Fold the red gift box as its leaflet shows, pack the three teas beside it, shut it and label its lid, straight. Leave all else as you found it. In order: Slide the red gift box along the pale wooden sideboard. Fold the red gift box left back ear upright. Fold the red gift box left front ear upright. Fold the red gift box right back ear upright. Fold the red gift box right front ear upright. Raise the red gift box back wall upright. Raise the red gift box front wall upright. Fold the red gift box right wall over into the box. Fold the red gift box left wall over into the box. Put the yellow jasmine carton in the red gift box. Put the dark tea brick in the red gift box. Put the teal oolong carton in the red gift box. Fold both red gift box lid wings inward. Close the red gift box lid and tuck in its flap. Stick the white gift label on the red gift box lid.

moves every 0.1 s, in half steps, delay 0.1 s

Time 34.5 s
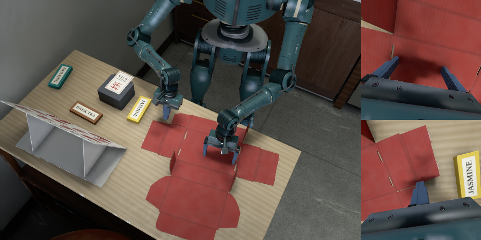C555 R491820478491597479408500539000e459780553 L545830433496598483405501530108e605776491

R505554518
R500542504
R499526497
R499514497
hold
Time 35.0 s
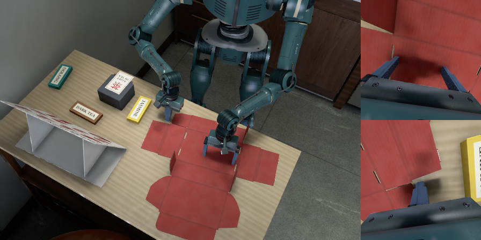C555 R492829480491598480408500539000e460781556 L545830433496598482405501530108e605776491

hold
R508504498
R515500498
R521500497
R515498495501500498500
R508492495500500496500
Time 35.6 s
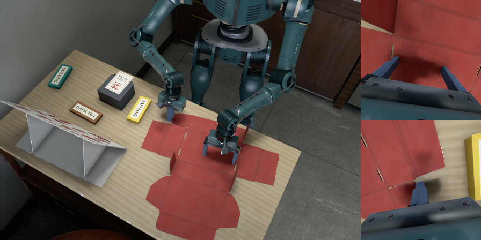C555 R494829480491598481408500539000e462782555 L545830433496598483405501530108e605776491

R506484494496498491500
R508474495494496487500
R512468493494496484500
R517462492494498484500
R525458487494498487500
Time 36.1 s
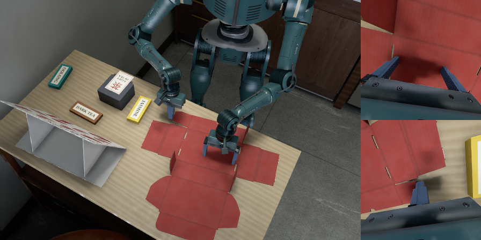C555 R496822480501597477408510537000e459781556 L545830433496598483405501530108e605776491

R537458483
R549464479
R563478476498500496500
R568494475498500496500
R565502475498498496500
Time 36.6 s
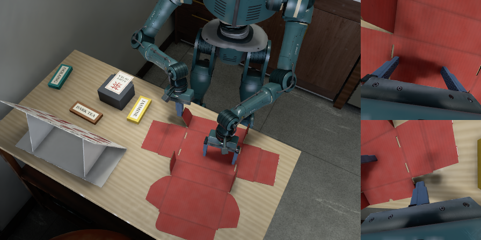C555 R508814475505597475408514536000e466783548 L545830433496598483405501531108e605776491

R564512477498498496500
R561524479
R554536482
R539544487
R525546490
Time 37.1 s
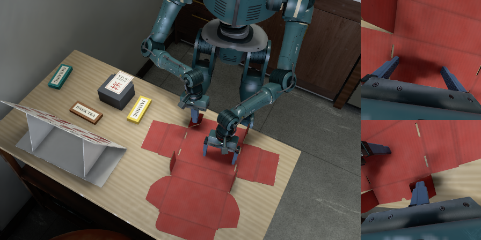C555 R522820471507596474408516535000e474786543 L545830433496598483405501531108e605776491

R515542495
R508532495
R504518498
R501502498
R501466498
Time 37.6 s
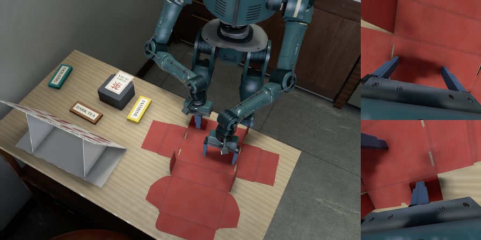C555 R525826470507596474408516535000e478788543 L545830433496598482405501531108e605776491

R501426498e490484475
R491406504501500503500e486478470
R480416516506500506500e486478474
R479442544517498506500e483480482
R480466568528494508500e469474485
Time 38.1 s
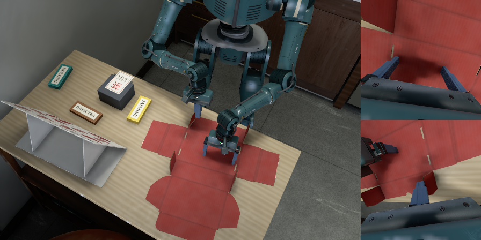C555 R522807475504598479407512535000e475783538 L545830433496598483405501531108e605775491

R482482584532490509500e459470490
R482488584533490507500e458468492
R489494555523494505500e472480496
R496500521
hold
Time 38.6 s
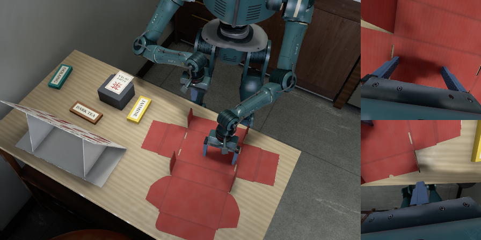C555 R519804491499600499405500531000e467777536 L545830433496598483405501531108e605775491

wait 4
R499502497
R499504497
hold
hold
hold
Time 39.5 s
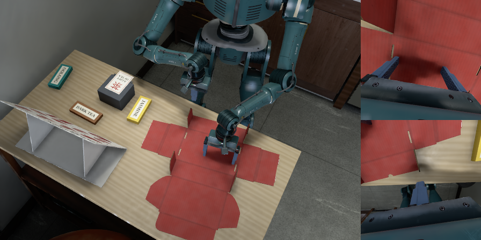C555 R519805490499600500405500531000e467777536 L545830433496598483405501531108e605775491

R499530497e485492505 L502524501
R499562497e472484506 L502530501
R497576498e473486509
R496572495e488498511
R496546488
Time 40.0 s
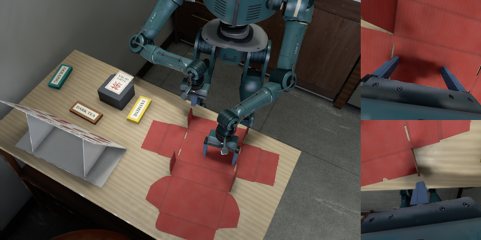C555 R519818490499600500405499531000e463775538 L545830433496598482405501531108e605775491

R495520482
R496502481
R497500486
R496498488
R495492485
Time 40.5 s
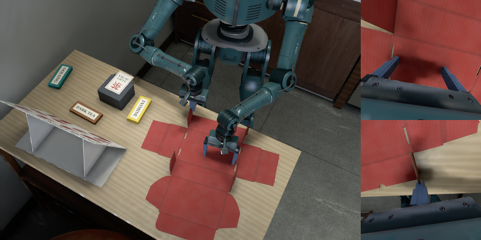C555 R518820488500600500405500531000e464775537 L545830433496598482405501531108e605775491

R494484480
R493478474
R488474466 L503532502
R486470458
R483472449
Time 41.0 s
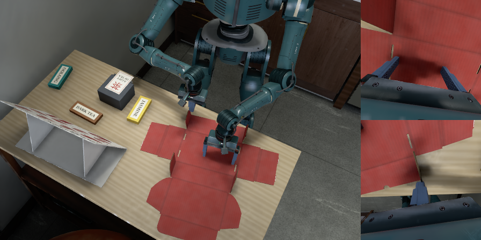C555 R516814482500600501405500531000e464773533 L545830433496598482405501530107e604775491

R481476440
R481484436
R503506507500500500500 L499504497500500500500
L499504497
hold
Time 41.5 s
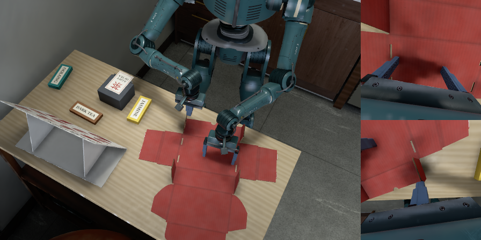C555 R515812478500600501405499531000e465770529 L545830432496598482405502530108e604775491

R500498500500500500500
hold
hold
hold
hold
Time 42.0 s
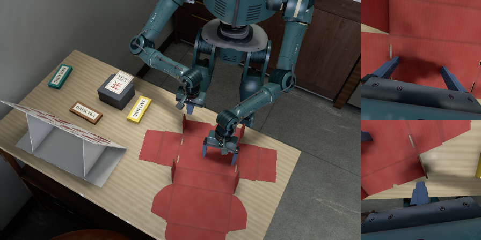C555 R515812478500600501405499531000e465771531 L545830432496598481405501530108e604775491

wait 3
R498504522498492499500
R493512541498484499500
R480530532498482499500 L500510500
R471540508500484500500 L500516500
R476532497 L500522500
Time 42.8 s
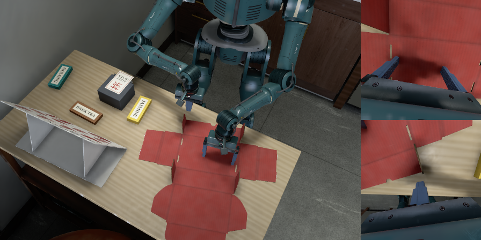C555 R513816484500600500402500521000e460772537 L545830432495598481405501530108e604775491

L502526501
R499504497500500500500 L502528501
hold
hold
R498500489
